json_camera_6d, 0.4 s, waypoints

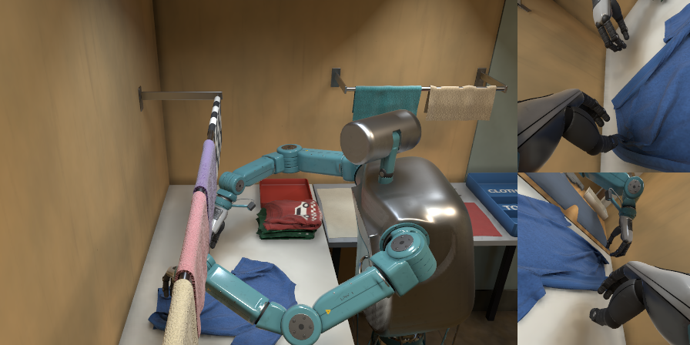R -159 244 1506, -21 89 40, -43 28 -86, 29, tips 15 25 124, 21 69 125, 4 69 125. L -239 351 1302, -28 87 41, 47 50 -73, 29, tips 15 -25 124, 21 -69 125, 4 -69 125. Base. Camera 986, 0 -89 -45
{"right": {"position": [-0.159, 0.244, 1.506], "rotation": [0.878, 0.353, -0.323, -0.429, 0.284, -0.857], "gripper": 0.029, "thumb": [0.015, 0.025, 0.124], "index": [0.021, 0.069, 0.125], "middle": [0.004, 0.069, 0.125]}, "left": {"position": [-0.239, 0.351, 1.302], "rotation": [0.836, 0.008, 0.549, 0.473, 0.497, -0.727], "gripper": 0.029, "thumb": [0.015, -0.025, 0.124], "index": [0.021, -0.069, 0.125], "middle": [0.004, -0.069, 0.125]}, "base": [0.000, 0.000, 0.000]}

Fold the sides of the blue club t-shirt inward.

{"right": {"position": [-0.078, 0.222, 1.549], "rotation": [0.930, 0.199, -0.308, -0.364, 0.402, -0.840], "gripper": 0.030, "thumb": [0.015, 0.025, 0.124], "index": [0.021, 0.068, 0.125], "middle": [0.004, 0.069, 0.125]}, "left": {"position": [-0.097, 0.380, 1.225], "rotation": [0.877, -0.153, 0.456, 0.475, 0.421, -0.772], "gripper": 0.030, "thumb": [0.015, -0.025, 0.124], "index": [0.021, -0.069, 0.125], "middle": [0.004, -0.070, 0.125]}, "base": [0.000, 0.000, -0.001]}
